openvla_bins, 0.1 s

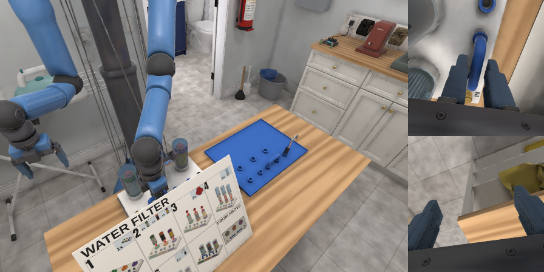R -514 105 709, -2 72 70, 88 -32 35, 94. L -157 201 723, -2 73 69, 62 55 -56, 25. Base. Camera 727, 2 -72 -70

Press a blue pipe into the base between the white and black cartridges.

128 128 128 128 128 128 255 128 128 128 128 128 128 76 128 128 128
